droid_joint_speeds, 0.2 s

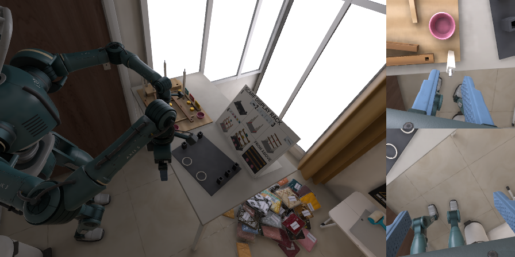R joints 96 29 -73 68 87 -111 39, 558 -201 328, 0 -1 -100, 1 -100 1, 110. L joints 92 31 -100 76 -86 81 -129, 553 176 150, 1 0 -100, 11 -99 0, 31. Torso joints 399. Base. Camera 581 -541 869, 12 66 -74, 99 -9 8

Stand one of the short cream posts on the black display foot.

[0.03, -0.01, 0.01, -0.02, 0.01, -0.03, 0.00, 0.00, -0.05, -0.11, -0.31, -0.11, 0.06, -0.27, -0.01, 0.72, -0.017, 0.000, 0.000, 0.00]
